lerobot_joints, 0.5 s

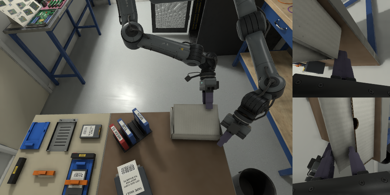R joints 60 -1 -93 75 -22 -76 26, 584 115 99, 82 -4 -58, -57 3 -82, 35. L joints 54 11 -27 31 -50 -22 17, 742 145 56, 46 -47 -75, 71 70 0, 0. Torso joints 509. Base. Camera 940 -117 710, -56 -7 -82, 0 100 -9
{"right_j1.pos": 60.0, "right_j2.pos": -0.6, "right_j3.pos": -93.0, "right_j4.pos": 74.5, "right_j5.pos": -22.2, "right_j6.pos": -75.9, "right_j7.pos": 26.1, "right_grip.pos": 37, "left_j1.pos": 54.2, "left_j2.pos": 11.5, "left_j3.pos": -27.3, "left_j4.pos": 30.9, "left_j5.pos": -50.0, "left_j6.pos": -21.9, "left_j7.pos": 16.9, "left_grip.pos": 0, "t1.pos": 508.6, "forward.pos": 0.0, "left.pos": 0.0, "turn_left.pos": 0.0}

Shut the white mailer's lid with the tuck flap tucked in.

{"right_j1.pos": 51.7, "right_j2.pos": -1.9, "right_j3.pos": -74.2, "right_j4.pos": 72.1, "right_j5.pos": -34.3, "right_j6.pos": -75.8, "right_j7.pos": 19.4, "right_grip.pos": 36, "left_j1.pos": 53.8, "left_j2.pos": 11.6, "left_j3.pos": -27.3, "left_j4.pos": 31.5, "left_j5.pos": -50.1, "left_j6.pos": -22.0, "left_j7.pos": 17.0, "left_grip.pos": 0, "t1.pos": 508.6, "forward.pos": -0.1, "left.pos": -0.1, "turn_left.pos": 0.0}
